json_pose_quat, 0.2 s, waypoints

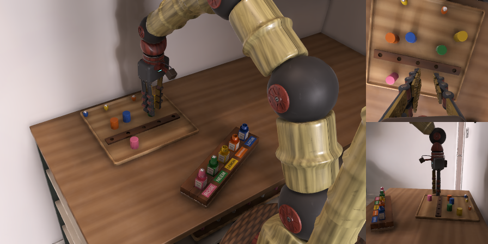R 648 -222 103, 1 0 -100, -6 -100 0, 28. Base. Camera -36 504 878, 47 -61 -65, -77 -63 4
{"arm": {"position": [0.648, -0.222, 0.103], "rotation": [0.001, -1.000, 0.029, -0.005], "gripper": 0.028}, "base": [0.000, 0.000, 0.000]}

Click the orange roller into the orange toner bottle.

{"arm": {"position": [0.704, -0.246, 0.093], "rotation": [0.000, -0.998, 0.064, -0.012]}}
